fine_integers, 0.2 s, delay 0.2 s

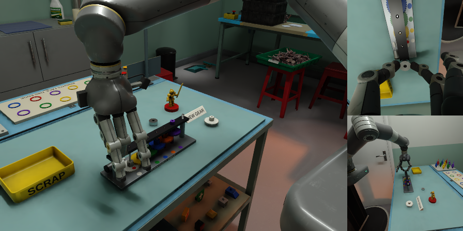R 529 247 116, 0 0 -100, -100 3 0, 23, tips 0 -24 175, 30 95 177, 0 22 178, -30 95 176. Base. Camera 33 471 493, 68 -55 -49, -62 -79 3
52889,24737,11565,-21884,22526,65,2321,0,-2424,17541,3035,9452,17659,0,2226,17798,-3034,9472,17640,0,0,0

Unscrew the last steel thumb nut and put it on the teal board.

52889,24716,11590,-27599,14997,54,2440,0,-2580,17556,3034,9414,17676,0,2404,17795,-3034,9508,17593,2,0,-1
